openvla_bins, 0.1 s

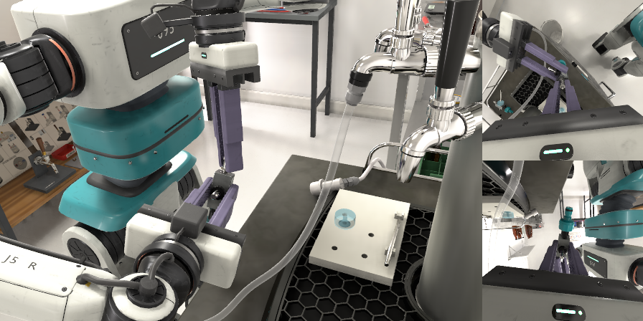R -31 45 612, 24 -38 90, -95 -27 14, 26. L -15 0 609, 7 94 34, -43 -28 86, 13. Base. Camera 1417, -7 -84 -54

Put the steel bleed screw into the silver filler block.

128 128 128 128 128 128 0 128 128 127 119 164 135 1 128 128 128
